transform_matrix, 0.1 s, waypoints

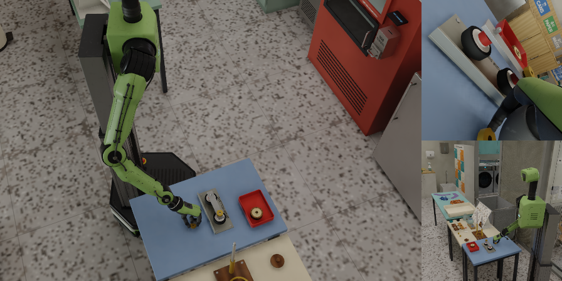R 250 -489 17, 6 -40 -91, 99 15 0, 11, tips 15 28 124, 15 64 125, 7 43 69, -10 40 61. Base. Camera 302 -1341 1882, 1 57 -82, 100 -2 0
matrix: -0.138 0.989 0.062 0.250 0.904 0.151 -0.400 -0.489 -0.405 0.001 -0.914 0.017; gripper: 0.011; thumb: 0.015 0.028 0.124; index: 0.015 0.064 0.125; middle: 0.007 0.043 0.069; ring: -0.010 0.040 0.061
base: 0.000 0.000 0.000

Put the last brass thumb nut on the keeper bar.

matrix: -0.146 0.987 0.066 0.250 0.902 0.160 -0.400 -0.489 -0.405 0.001 -0.914 0.018; gripper: 0.000; thumb: 0.016 0.042 0.121; index: 0.017 0.050 0.121; middle: 0.007 0.043 0.067; ring: -0.010 0.040 0.059
base: 0.000 0.000 0.001
